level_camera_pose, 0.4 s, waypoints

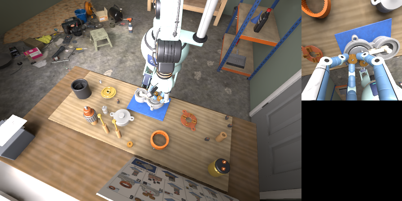R 65 541 394, -1 100 0, -41 0 91, 21, tips 0 -17 147, 18 11 147, -16 9 147. Base. Camera 1438, 3 82 57, 100 -4 0
R516635349499600500459500591021t500500500i500500500m500500500 B500500500

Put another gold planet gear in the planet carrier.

R516635349500600499458500591027t500498500i504502500m499501500
